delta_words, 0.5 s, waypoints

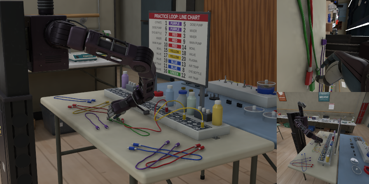R -125 506 1669, -53 68 51, -74 -8 -67, 14, tips 13 21 105, 13 58 105, 5 36 62, -8 34 56, -18 33 50. Base. Camera 526, 0 22 97, 100 0 0

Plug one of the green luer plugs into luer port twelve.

R down 8 away 1 tipaway 0 open 1t500500499i500500500m500500500r500500499l500500500 B500500500
